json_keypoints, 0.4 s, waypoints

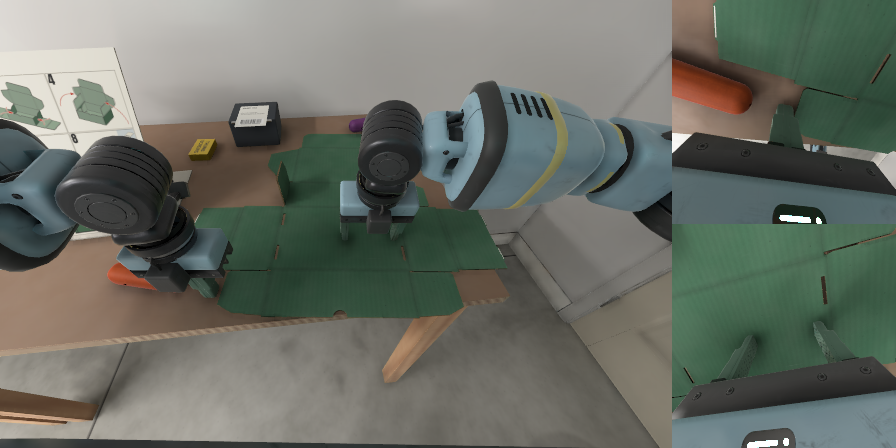R 508 -58 16, 19 0 -98, 1 -100 0, 80. L 395 202 12, 1 -1 -100, 1 -100 1, 0. Base. Camera 214 1 371, 66 1 -75, 1 -100 0
{"right": {"points": [485.8, -57.9, 134.1, 507.9, -7.8, 16.2, 508.4, -107.7, 16.2]}, "left": {"points": [394.3, 203.4, 132.2, 395.0, 192.5, 12.3, 394.8, 212.5, 12.1]}, "base": [0.0, 0.0, 0.000]}

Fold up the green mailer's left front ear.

{"right": {"points": [487.2, -58.2, 116.4, 508.0, -8.1, -1.8, 508.5, -108.1, -1.8]}, "left": {"points": [398.5, 203.5, 130.2, 399.0, 192.5, 10.3, 398.8, 212.5, 10.1]}, "base": [0.1, 0.0, 0.000]}
